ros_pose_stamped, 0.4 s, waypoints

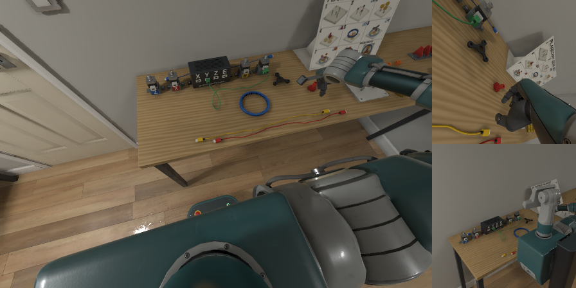R 444 -586 93, -17 -41 -90, 93 -37 0, 14, tips 15 26 125, 15 68 125, 6 44 74, -10 40 66, -22 39 60. Base. Camera 110 -22 563, 41 -11 -91, -27 -96 0
pose: {position: {x: 0.4441, y: -0.5862, z: 0.0926}, orientation: {x: 0.805, y: 0.548, z: -0.190, w: 0.127}}
gripper: {position: 0.0142}
thumb: {thumb_x: 0.0147, thumb_y: 0.0265, thumb_z: 0.1247}
index: {index_x: 0.0151, index_y: 0.0676, index_z: 0.1255}
middle: {middle_x: 0.0063, middle_y: 0.0437, middle_z: 0.0741}
ring: {ring_x: -0.0100, ring_y: 0.0404, ring_z: 0.0656}
little: {little_x: -0.0215, little_y: 0.0391, little_z: 0.0596}
base: {forward: 0.0000, left: 0.0000, turn_left: 0.000}

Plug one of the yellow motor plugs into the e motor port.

pose: {position: {x: 0.3996, y: -0.6148, z: 0.0794}, orientation: {x: 0.710, y: 0.625, z: -0.246, w: 0.211}}
gripper: {position: 0.0138}
thumb: {thumb_x: 0.0149, thumb_y: 0.0266, thumb_z: 0.1248}
index: {index_x: 0.0145, index_y: 0.0672, index_z: 0.1253}
middle: {middle_x: 0.0062, middle_y: 0.0435, middle_z: 0.0740}
ring: {ring_x: -0.0100, ring_y: 0.0402, ring_z: 0.0658}
little: {little_x: -0.0213, little_y: 0.0391, little_z: 0.0598}
